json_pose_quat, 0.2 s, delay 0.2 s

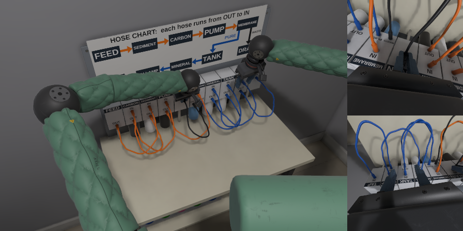R 765 -314 1086, 24 5 -97, -21 98 0, 50. L 843 -68 993, 47 -5 -88, -8 99 -10, 11. Camera -40 217 1827, 68 -18 -71, -28 -96 -3
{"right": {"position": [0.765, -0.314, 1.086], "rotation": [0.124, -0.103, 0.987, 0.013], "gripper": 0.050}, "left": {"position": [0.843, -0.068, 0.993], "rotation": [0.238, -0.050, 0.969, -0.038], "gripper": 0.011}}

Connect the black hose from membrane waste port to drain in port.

{"right": {"position": [0.768, -0.314, 1.084], "rotation": [0.123, -0.103, 0.987, 0.013]}, "left": {"position": [0.861, -0.067, 0.990], "rotation": [0.275, -0.052, 0.959, -0.039], "gripper": 0.000}}
